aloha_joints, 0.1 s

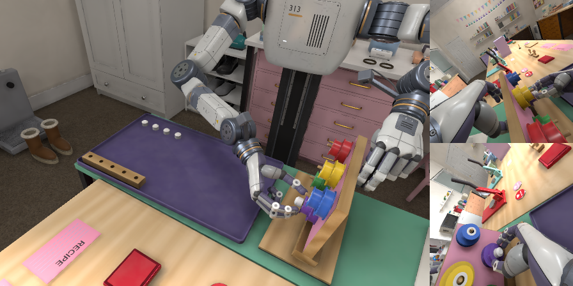R joints 49 17 -66 81 40 -21 118, 636 129 86, 7 99 -8, 90 -10 -43, 32, tips 15 23 124, 24 70 125, 6 70 125, -10 40 65, -22 40 58. L joints 110 63 -120 119 40 -43 81, 587 237 162, 28 -16 -95, -96 4 -29, 46, tips 15 -16 124, 24 -77 125, 7 -77 125, -10 -40 66, -21 -39 59. Torso joints 645. Base. Camera 1086 122 535, -73 -31 -60, -43 90 6
[1.926, 1.105, -2.096, 2.073, 0.693, -0.753, 1.420, 0.48, 0.015, -0.016, 0.124, 0.024, -0.077, 0.125, 0.007, -0.077, 0.125, -0.010, -0.040, 0.066, -0.021, -0.039, 0.059, 0.862, 0.301, -1.158, 1.413, 0.706, -0.364, 2.068, 0.33, 0.015, 0.023, 0.124, 0.024, 0.070, 0.125, 0.006, 0.070, 0.125, -0.010, 0.040, 0.065, -0.022, 0.040, 0.058, 0.645, 0.000, 0.000, 0.000]

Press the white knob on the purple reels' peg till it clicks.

[1.926, 1.104, -2.095, 2.073, 0.692, -0.754, 1.419, 0.48, 0.015, -0.015, 0.125, 0.024, -0.077, 0.125, 0.007, -0.077, 0.125, -0.010, -0.040, 0.066, -0.021, -0.039, 0.059, 0.851, 0.328, -1.145, 1.440, 0.705, -0.370, 2.070, 0.33, 0.015, 0.023, 0.124, 0.024, 0.070, 0.125, 0.006, 0.070, 0.124, -0.010, 0.040, 0.066, -0.022, 0.039, 0.059, 0.645, 0.000, 0.000, 0.000]
